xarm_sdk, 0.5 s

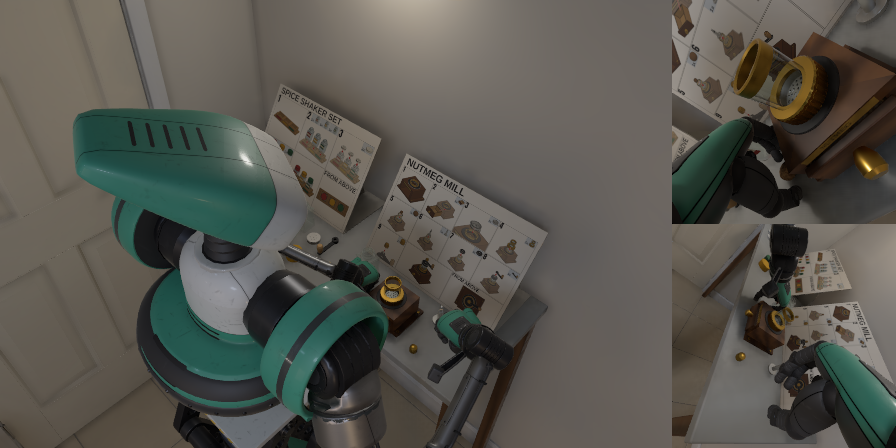R 352 -230 1034, 30 -1 -96, 32 94 9, 27, tips 15 26 124, 24 68 126, 6 68 125, -10 40 66, -21 39 60. L 401 88 898, 1 32 -95, -100 0 -1, 37, tips 15 -20 125, 23 -72 125, 6 -73 125, -10 -41 66, -21 -39 60. Base. Camera -301 -532 2051, 51 51 -70, 70 -71 -1
right.set_servo_cartesian([352.5, -229.6, 1033.9, 174.6, 16.3, 159.7])
right.set_gripper_position(239)
right.move_thumb(15.4, 26.0, 124.0)
right.move_index(23.5, 67.9, 125.5)
right.move_middle(6.4, 68.0, 125.5)
right.move_ring(-9.8, 40.2, 66.0)
right.move_little(-21.5, 39.0, 59.9)
left.set_servo_cartesian([401.0, 87.7, 897.5, -179.5, 18.7, -90.1])
left.set_gripper_position(329)
left.move_thumb(15.0, -20.5, 124.6)
left.move_index(23.4, -72.0, 125.3)
left.move_middle(6.5, -73.2, 125.3)
left.move_ring(-10.2, -40.6, 66.4)
left.move_little(-20.9, -39.0, 59.7)
base.move(0.0, 0.0, 0.0)

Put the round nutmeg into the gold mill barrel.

right.set_servo_cartesian([352.7, -229.7, 1033.7, 174.6, 16.3, 159.7])
right.set_gripper_position(241)
right.move_index(23.5, 68.0, 125.5)
right.move_middle(6.3, 68.2, 125.5)
right.move_ring(-9.8, 40.3, 66.1)
right.move_little(-21.1, 39.8, 59.5)
left.set_servo_cartesian([401.8, 88.4, 898.2, -179.8, 18.8, -90.2])
left.set_gripper_position(97)
left.move_thumb(15.1, -33.8, 124.6)
left.move_index(24.1, -59.1, 125.4)
left.move_middle(6.5, -59.5, 125.3)
left.move_ring(-10.4, -39.9, 65.7)
left.move_little(-21.1, -39.2, 59.5)
